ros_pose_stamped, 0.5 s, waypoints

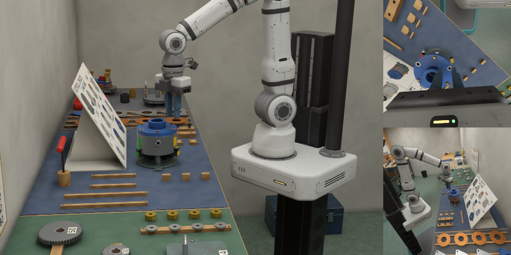R 379 -158 164, 0 0 -100, -8 100 0, 22. Base. Camera 1477 1013 611, -68 -67 -29, -71 71 1
pose: {position: {x: 0.3793, y: -0.1581, z: 0.1640}, orientation: {x: 0.039, y: -0.999, z: -0.002, w: 0.000}}
gripper: {position: 0.0215}
base: {forward: 0.0000, left: 0.0000, turn_left: 0.000}

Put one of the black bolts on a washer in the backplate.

pose: {position: {x: 0.3169, y: -0.2394, z: 0.1734}, orientation: {x: 0.456, y: -0.890, z: 0.000, w: 0.003}}
gripper: {position: 0.0295}
base: {forward: -0.0001, left: 0.0000, turn_left: 0.000}
